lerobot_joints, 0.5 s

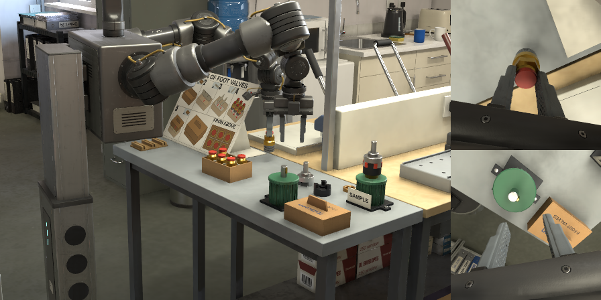R joints 123 40 -123 116 -70 18 101, 481 -300 212, 0 0 -100, 87 -49 0, 45. L joints 102 2 -125 62 -64 26 123, 638 112 109, 0 0 -100, 49 87 0, 27. Torso joints 778. Base. Camera -532 -1959 754, 42 86 -29, 90 -43 1
{"right_j1.pos": 123.5, "right_j2.pos": 39.8, "right_j3.pos": -122.7, "right_j4.pos": 115.5, "right_j5.pos": -70.2, "right_j6.pos": 18.4, "right_j7.pos": 101.0, "right_grip.pos": 41, "left_j1.pos": 102.0, "left_j2.pos": 2.0, "left_j3.pos": -125.1, "left_j4.pos": 61.8, "left_j5.pos": -63.8, "left_j6.pos": 26.5, "left_j7.pos": 123.1, "left_grip.pos": 24, "t1.pos": 777.9, "forward.pos": 0.0, "left.pos": 0.0, "turn_left.pos": 0.0}

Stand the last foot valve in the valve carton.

{"right_j1.pos": 123.6, "right_j2.pos": 39.8, "right_j3.pos": -122.7, "right_j4.pos": 115.6, "right_j5.pos": -70.2, "right_j6.pos": 18.4, "right_j7.pos": 100.9, "right_grip.pos": 41, "left_j1.pos": 110.6, "left_j2.pos": 5.4, "left_j3.pos": -120.3, "left_j4.pos": 82.7, "left_j5.pos": -64.5, "left_j6.pos": 23.9, "left_j7.pos": 119.3, "left_grip.pos": 0, "t1.pos": 777.0, "forward.pos": -0.1, "left.pos": 0.0, "turn_left.pos": 0.0}
